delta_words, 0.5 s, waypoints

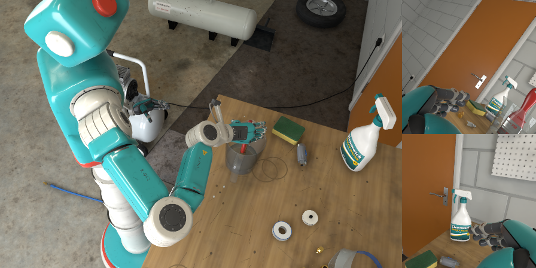R 137 710 503, 28 64 71, 96 -16 -23, 63, tips 10 -8 81, 14 69 82, 3 70 83, -8 70 80, -19 69 68. L -113 895 671, 74 -11 -67, -66 12 -74, 63, tips 10 8 81, 14 -69 82, 3 -70 83, -8 -70 80, -19 -69 68. Camera 1883, 2 83 55, 100 -3 0

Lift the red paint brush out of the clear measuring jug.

R down 62 near 1 tipaway 0t500500500i500500500r500500500 L down 62 away 1 tipaway 0
